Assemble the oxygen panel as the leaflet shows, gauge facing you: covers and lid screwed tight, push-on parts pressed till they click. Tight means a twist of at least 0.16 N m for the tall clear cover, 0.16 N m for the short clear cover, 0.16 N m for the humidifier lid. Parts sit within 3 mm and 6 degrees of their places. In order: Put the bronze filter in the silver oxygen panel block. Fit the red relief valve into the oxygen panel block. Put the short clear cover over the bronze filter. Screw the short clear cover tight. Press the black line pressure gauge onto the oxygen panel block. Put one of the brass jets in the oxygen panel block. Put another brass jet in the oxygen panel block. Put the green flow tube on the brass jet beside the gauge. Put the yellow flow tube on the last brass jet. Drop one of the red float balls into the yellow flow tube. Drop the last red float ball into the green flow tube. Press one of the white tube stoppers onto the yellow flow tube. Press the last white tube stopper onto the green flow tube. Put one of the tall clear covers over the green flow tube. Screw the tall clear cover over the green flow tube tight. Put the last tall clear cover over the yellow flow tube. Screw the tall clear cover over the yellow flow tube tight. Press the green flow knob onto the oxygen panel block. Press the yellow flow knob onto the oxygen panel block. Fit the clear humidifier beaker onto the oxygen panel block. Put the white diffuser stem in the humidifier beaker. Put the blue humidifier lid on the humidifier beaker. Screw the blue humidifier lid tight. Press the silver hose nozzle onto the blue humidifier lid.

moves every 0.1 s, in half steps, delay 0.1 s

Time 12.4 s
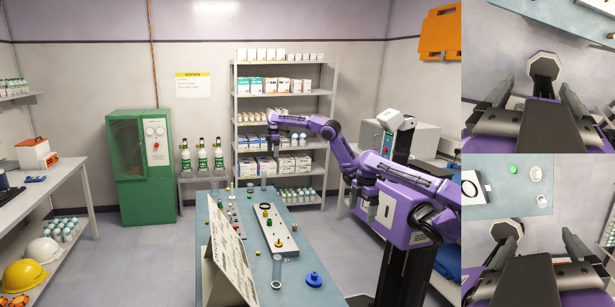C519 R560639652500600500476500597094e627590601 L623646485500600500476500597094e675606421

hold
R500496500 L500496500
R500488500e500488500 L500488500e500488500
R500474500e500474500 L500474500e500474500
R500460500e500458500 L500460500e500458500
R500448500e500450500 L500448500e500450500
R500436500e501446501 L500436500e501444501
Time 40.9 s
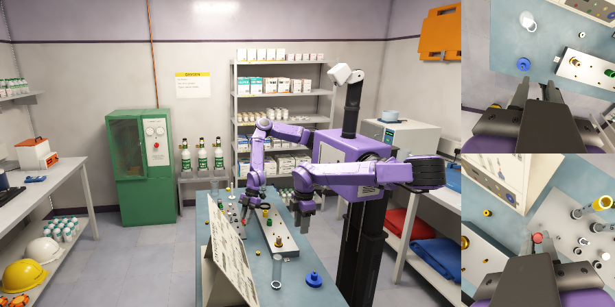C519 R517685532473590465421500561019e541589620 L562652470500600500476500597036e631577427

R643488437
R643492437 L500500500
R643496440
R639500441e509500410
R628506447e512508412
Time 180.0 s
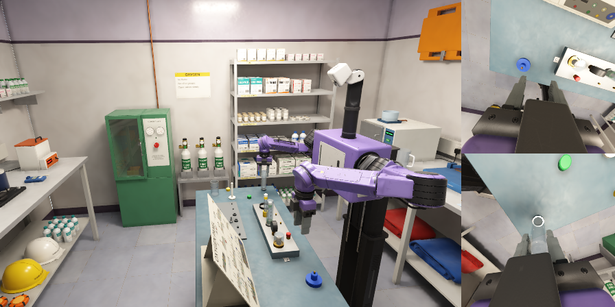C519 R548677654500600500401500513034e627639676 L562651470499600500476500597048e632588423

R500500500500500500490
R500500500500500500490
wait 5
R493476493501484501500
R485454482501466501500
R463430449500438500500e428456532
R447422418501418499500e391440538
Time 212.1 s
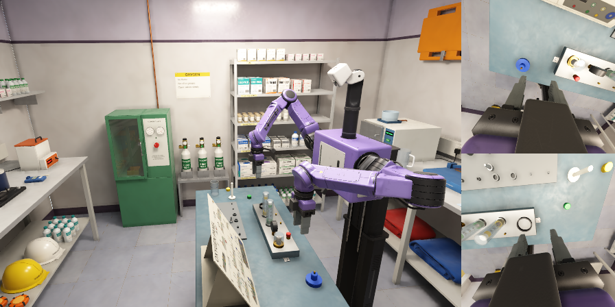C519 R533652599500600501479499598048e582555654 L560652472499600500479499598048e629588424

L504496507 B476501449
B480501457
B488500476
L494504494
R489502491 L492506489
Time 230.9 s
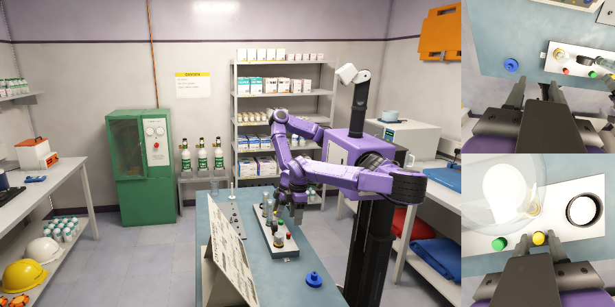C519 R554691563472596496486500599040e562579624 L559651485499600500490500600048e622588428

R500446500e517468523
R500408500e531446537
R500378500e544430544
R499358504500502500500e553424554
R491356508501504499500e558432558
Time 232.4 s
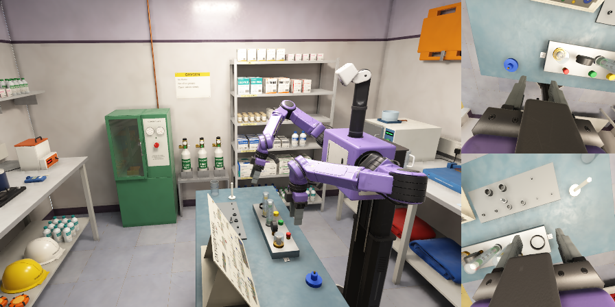C519 R523655591472596499497501600070e579572659 L560651485499600500490500600048e622588428

R383532607501508501500e489544517
R385532605501508501500e483544508
R385534605500508503500e479544501
R383534604500510503500e475544491
R385534603500510503500e468548481
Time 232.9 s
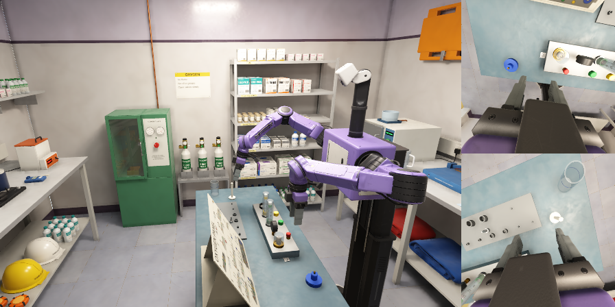C519 R499661613472596500502500600070e577582662 L559651485499600500490500600048e622588428

R386536604501510501500e459554470
R391536600503510503500
R399538591501510504500
R423536567501508504500
R449534545500508503500
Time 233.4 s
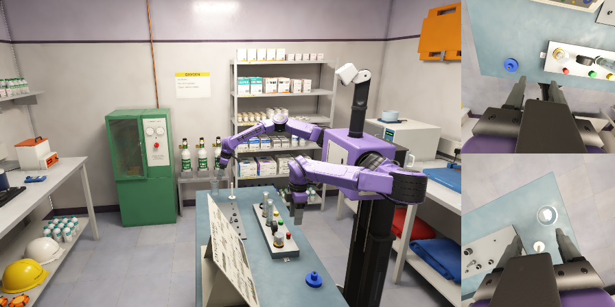C519 R476669634472596503509500600070e569592656 L559651485499600500490500600048e622588428

R473522521
hold
hold
hold
R500500500
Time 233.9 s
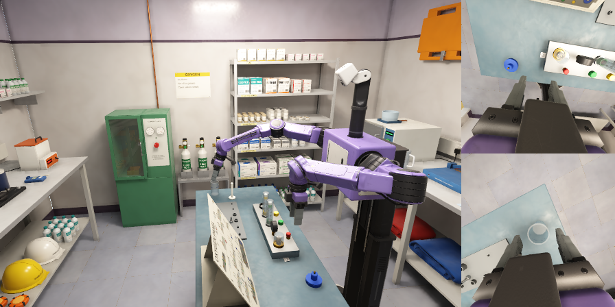C519 R469673640471596503513500599070e565598652 L560651485499600500490500600048e622588428

hold
R499510501
R500526500
R500544500
R500558500
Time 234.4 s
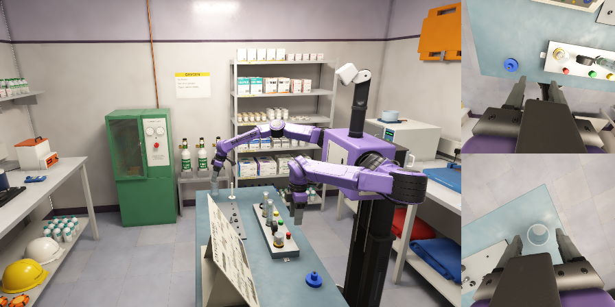C519 R469676640471596504513500599070e564600651 L560651485499600500490500600048e622588428

R499560499501500501500
R499556499
R499540499
R500522500
hold
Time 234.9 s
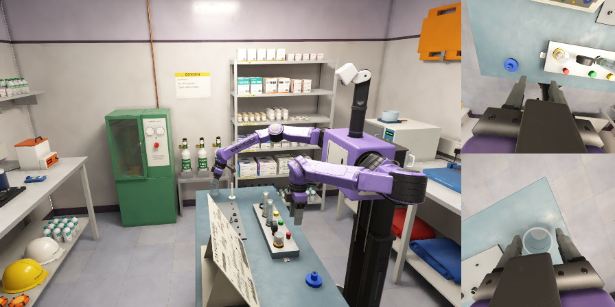C519 R469687640471595504513500599070e563605648 L559651485499600500490500600048e622588428

hold
R501500501500500500460
R500500500500500500460
R500500500500500500460
R500500500500500500490
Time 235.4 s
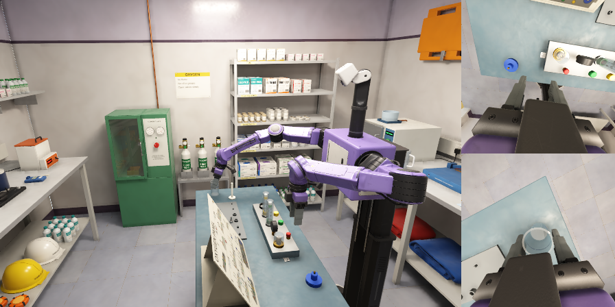C519 R469687640470595504513500599055e563605648 L560651485499600500490500600048e622588428

R500500500500500500490
R500500500500500500490
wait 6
R501474499e506490511
R504446493
R517416472
R540408446
R568422418
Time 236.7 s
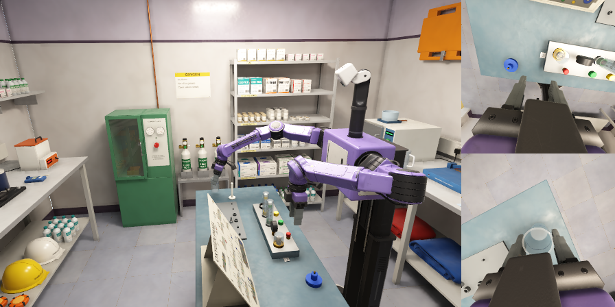C519 R470678638470595504513500599055e564601651 L559651485499600500490500600048e622588428

R594444399e535430536
R612470392499500499500
R622486390
R628496396
R631500399e520454503
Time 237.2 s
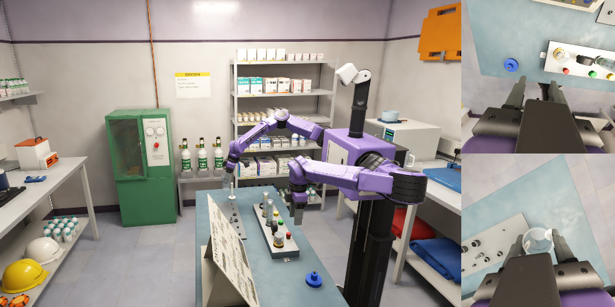C519 R490669617470595504513500599055e571586658 L559651485499600500490500600048e622588428

R633504402e516458496
R636506405e510462487
R639508407e506462477
R640510412e502462470
R639514419e497464463
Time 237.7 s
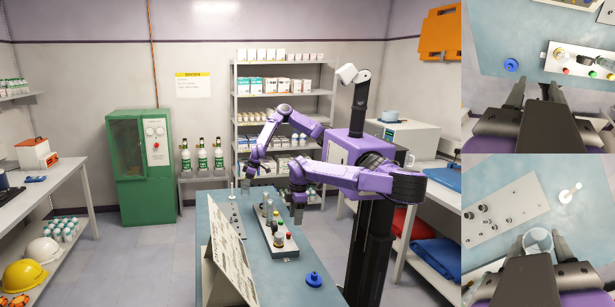C519 R518670597470595504513500599055e575576656 L560651485499600500490500600048e622588428

R632516429e492468458
R605520447e489480460
R572522465
R538518482
hold
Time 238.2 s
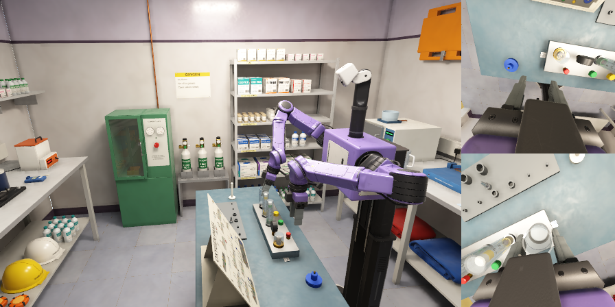C519 R541674584470595504513500599055e573571648 L560651485499600500490500600048e622588428

hold
hold
hold
R500502500
R500504500
R500508500501500501500
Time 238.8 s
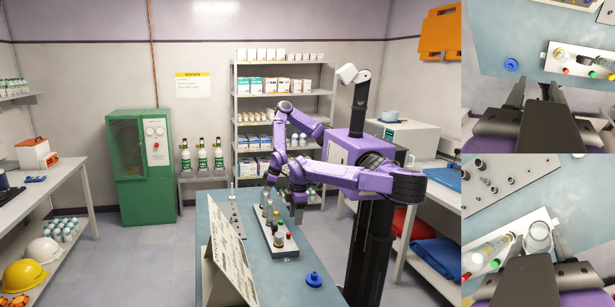C519 R542674584471596504513500599055e573571647 L560651485499600500490500600048e622588428

R500512500
R500514500
R503514500
R501514501
R500514500
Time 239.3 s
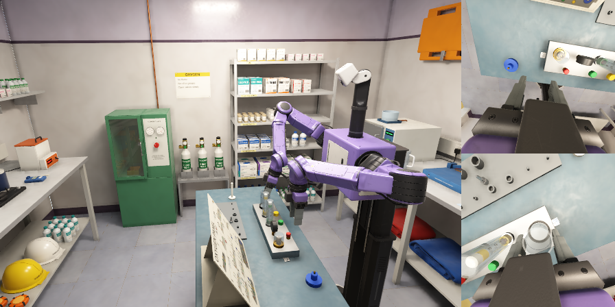C519 R542677584470595504513500599055e571572646 L559651485499600500490500600048e622588428

R500514500
R500514500
R503516500
R503520500
hold
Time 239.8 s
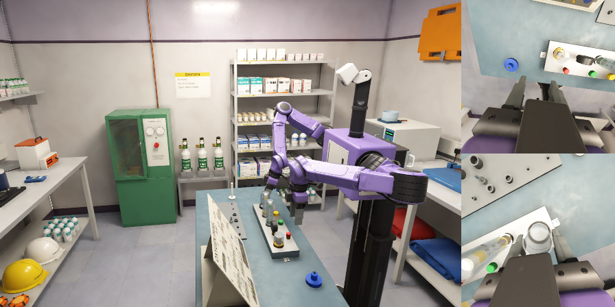C519 R542678584469595505513499599055e571572645 L560651485499600500490500600048e622588428

hold
R503518500
hold
hold
R503510500
R503502500499500496511
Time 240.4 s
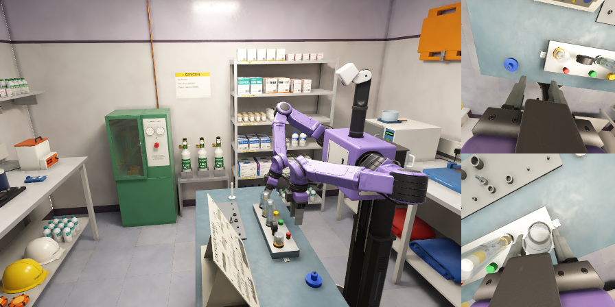C519 R542678584468595505513500599055e570572645 L560651485499600500490500600048e622588428

hold
hold
R500496500
R500492500
R500474500e510492513
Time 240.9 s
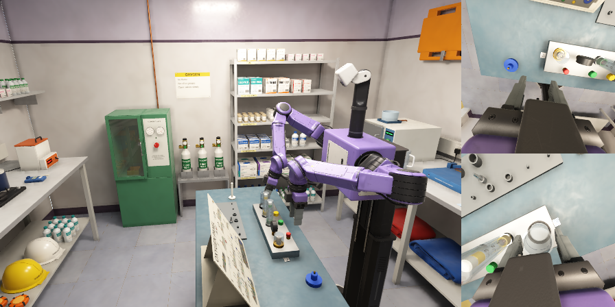C519 R542679584470595504513500599066e571572645 L560651485499600500490500600048e622588428

R500452500e521480518
R499424501500498497500e535470530
R491410508501496496500e542468537
R464430535499492490500e538496555
R433466563499488484464e527528569
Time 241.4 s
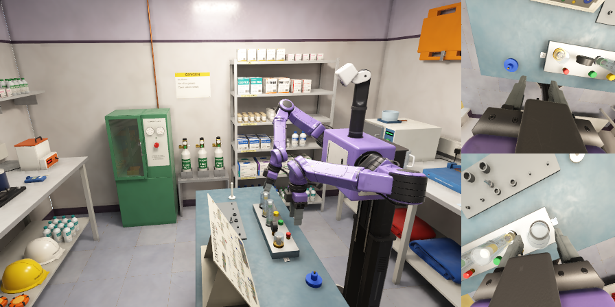C519 R541666585471596503512500599066e577568652 L560651485499600500490500600048e622588428

R406498590499486482500e515552569
R393512600500484480500e505558557
R391514603500484483500
R392512601500486483500
R395512601500486486500
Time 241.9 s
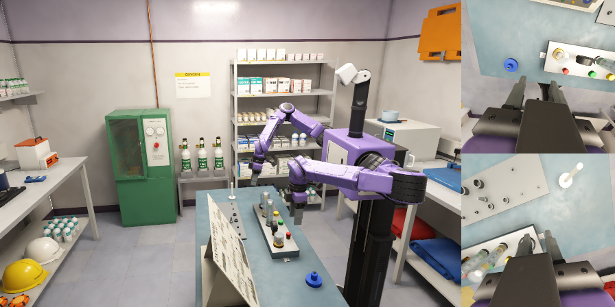C519 R524665601483598500502500600030e579577662 L559651485499600500490500600048e622588428

R395512601501486484500e477544497
R399514597501486484500
R408518589501486484500
R430522566501486487500
R456524541501488490500
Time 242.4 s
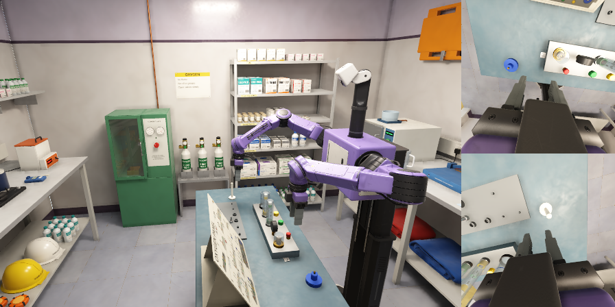C519 R502668621495600499492501600030e574586661 L559651485499600500490500600048e622588428

R480518517
hold
hold
hold
R499518501501500499500
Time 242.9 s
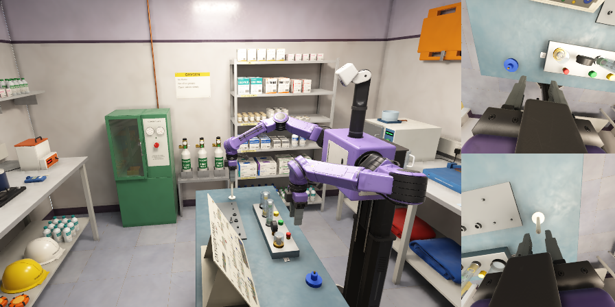C519 R497671627500600499487501599030e570589658 L560651485499600500490500600048e622588428

R499536501
R499550501
R500548500
R500534500
hold
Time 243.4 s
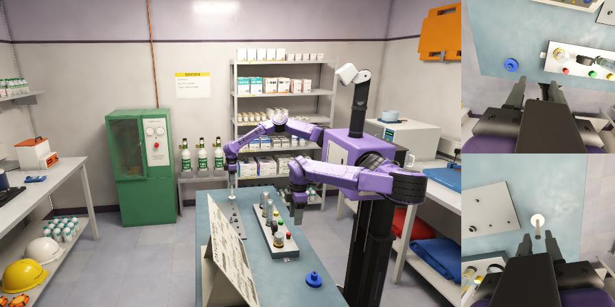C519 R496678627500600500487500599030e569592656 L559651485499600500490500600048e622588428

hold
R500500500501500501470
hold
hold
hold
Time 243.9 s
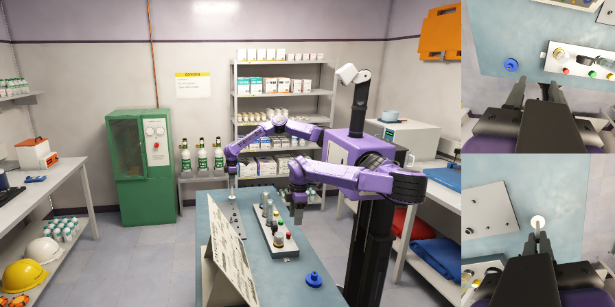C519 R496680627500600500487500599011e568593656 L560651485499600500490500600048e622588428

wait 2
R509486492e506498509
R521470482
R543448461
R563432441
R578420425
